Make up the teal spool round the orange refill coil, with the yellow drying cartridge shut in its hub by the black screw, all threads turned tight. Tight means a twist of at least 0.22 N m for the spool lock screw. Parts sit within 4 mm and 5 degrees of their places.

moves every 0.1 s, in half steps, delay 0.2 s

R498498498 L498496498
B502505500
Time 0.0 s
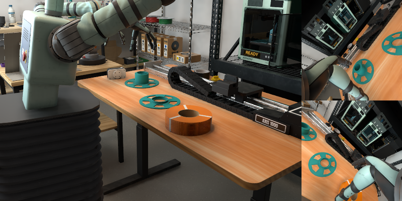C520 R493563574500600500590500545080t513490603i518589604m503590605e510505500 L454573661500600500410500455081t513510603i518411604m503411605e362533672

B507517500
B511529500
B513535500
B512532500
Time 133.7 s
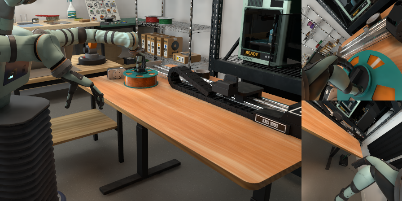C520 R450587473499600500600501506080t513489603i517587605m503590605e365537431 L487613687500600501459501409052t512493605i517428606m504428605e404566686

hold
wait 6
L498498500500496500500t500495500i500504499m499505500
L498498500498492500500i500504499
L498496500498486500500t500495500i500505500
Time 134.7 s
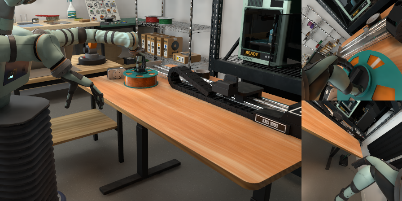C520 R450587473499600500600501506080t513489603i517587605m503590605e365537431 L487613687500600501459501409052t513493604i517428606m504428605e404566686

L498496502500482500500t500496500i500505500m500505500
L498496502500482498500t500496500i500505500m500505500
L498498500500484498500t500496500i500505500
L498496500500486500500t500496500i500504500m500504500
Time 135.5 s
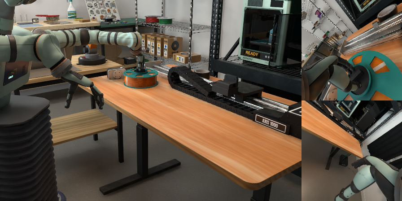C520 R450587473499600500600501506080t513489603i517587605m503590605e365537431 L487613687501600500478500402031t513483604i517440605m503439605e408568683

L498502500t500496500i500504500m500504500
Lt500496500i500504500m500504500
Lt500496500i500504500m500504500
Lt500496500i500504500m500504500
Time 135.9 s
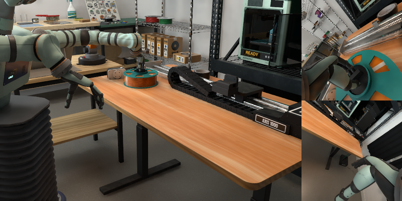C520 R450587473499600500600501506080t513489603i517587605m503590605e365537431 L487614687501600500478500402021t513478604i517445605m503444605e409568683

Lt500496500i500504500m500504500
Lt500496500i500504500m500504500
Lt500496500i500504500m500504500
Lt500496500i500499500m500499500
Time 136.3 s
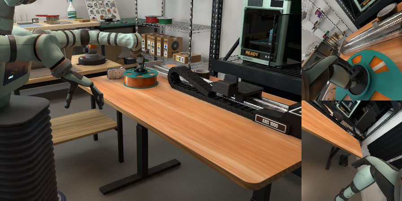C520 R450587473499600500600501506080t513489603i517587605m503590605e365537431 L487614687501600500478500402013t513474604i517449605m503449605e409568683

Lt500499500i500501500m501500500
Lt501489496i500508497m501504498
Lt502478491i499516494m501509497
Lt503472486i499520491m500511495
hold
L496496499500502500500t503472486i500520491m500511495
L496498499500514500500
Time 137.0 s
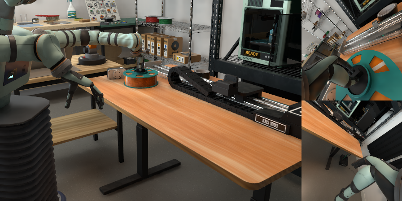C520 R450587473499600500600501506080t513489603i517587605m503590605e365537431 L487614687501600500478500402006t513470604i517451605m504451605e409568683

L498500498500526500500
L496500499500530500500
L496502499500532500500
L498504500500534500500
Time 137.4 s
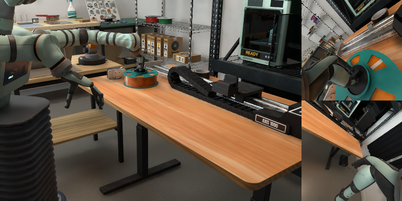C520 R450587473499600500600501506080t513489603i517587605m503590605e365537431 L487614687500600500466500406006t514469604i515451605m503452605e406567685

L498506498500534500500
L498506498500532500500i502522490m500508497
L498506498498532502500t500474487
L498504500498534502500e485486507
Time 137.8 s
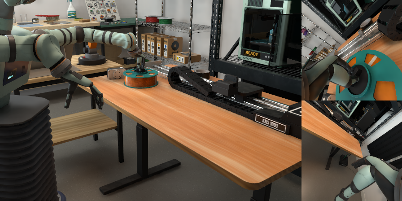C520 R450587473499600500600501506080t513489603i517587605m503590605e365537431 L487614687501600501443501418005t516469604i514450605m503453604e401565687

L498506498498534500500
L498506498500532500500
L498506500500532500500t499474487m501508496
L498506498498530500500
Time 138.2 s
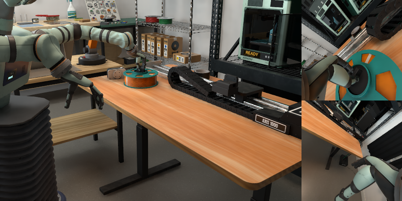C520 R450587473499600500600501506080t513489603i517587605m503590605e365538431 L487614687501600500425500434005t515469604i516450606m502453605e397561689

L498506498498526502500
L498506498500524502500
L498506498500522500500
L498504498500522500500t497474486i500522489m501507496
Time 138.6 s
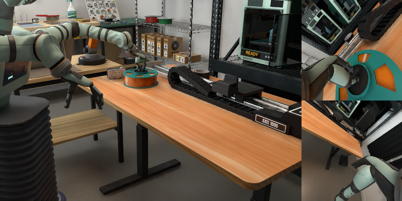C520 R450587473499600500600501506080t513489603i517587605m503590605e365537431 L487614687500600500413500451005t515469604i516450606m502453605e394558690

L496506499500524502500
L496506497498524502500
L498504498498524500500t496474487i499521490m501506497
L498504498500524500500
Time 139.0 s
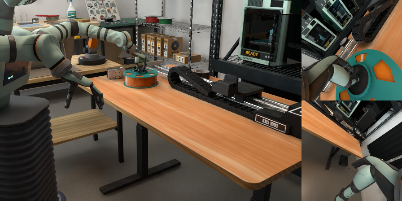C520 R450587473499600500600501506080t513489603i517587605m503590605e365537431 L487614687500600500406500467005t516469604i517450606m503454604e393557691

L496504497500524500500
L496504497500524502500
L496504497500524502500t493473487m501504498
L496504497500526500500
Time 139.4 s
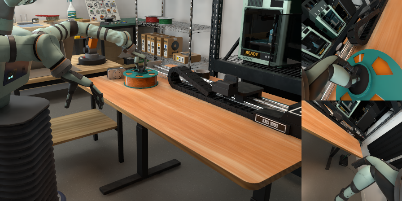C520 R450587473499600500600501506080t513489603i517587605m503590605e365537431 L487614687500600500401500483005t518469604i518450606m503455603e392556691

L496504497500526500500
L496504497500524500500
L496506497500524502500t489474486m500502499
L496506497500526502500
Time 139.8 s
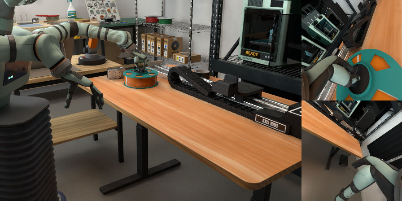C520 R450587473499600500600501506080t513489603i517587605m503590605e365537431 L487614687501600500400501500004t520469604i518449606m504456603e391558691

L496504497500526500500
L496504499500526500500
L496506499500526502500t486474486m500501500
L496504499500526502500t485475487m500504498
